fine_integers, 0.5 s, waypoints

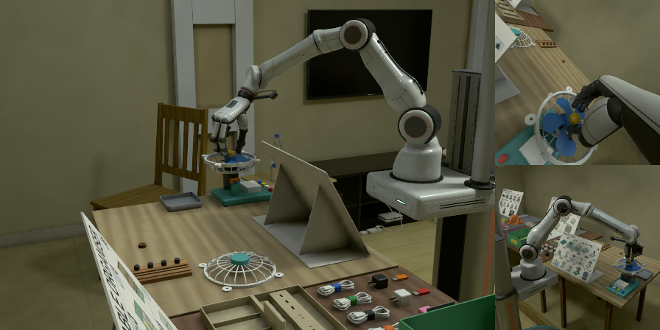R 588 -381 195, 4 0 -100, 93 37 4, 47, tips 21 32 176, 34 100 178, 9 101 178, -14 57 94, -30 55 84. Base. Camera 1097 1403 631, -29 -92 -26, -95 31 -1
58753,-38129,19455,17429,25699,312,4712,2124,3237,17650,3394,10050,17791,890,10108,17762,-1435,5683,9382,-3029,5536,8414,0,0,0

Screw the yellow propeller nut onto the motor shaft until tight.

58714,-38354,19352,7071,30585,607,4690,2142,3298,17647,3394,10053,17788,890,10067,17762,-1445,5676,9387,-2984,5584,8370,1,23,1
